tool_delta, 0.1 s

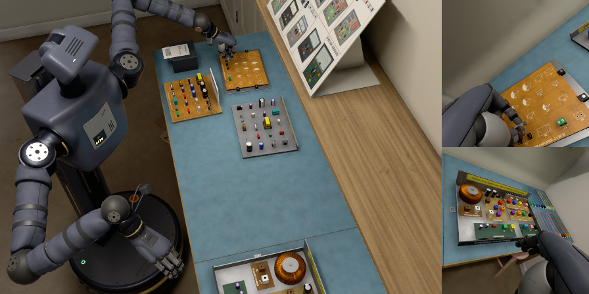R -232 1262 653, 0 100 0, 87 0 -50, 96, tips 15 -12 123, 21 106 124, 4 106 125, -13 107 122, -28 104 102. L -45 1396 1658, 0 100 0, -97 0 -23, 0, tips 15 -38 124, 16 -54 125, 7 -45 63, -10 -43 56, -22 -41 51. Base. Camera 1486, -4 77 64, 100 6 0

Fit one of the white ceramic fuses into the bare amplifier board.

R500500500 L451497529500500500501t501489496i502511496m500501500r500500500l501501500 B500500500
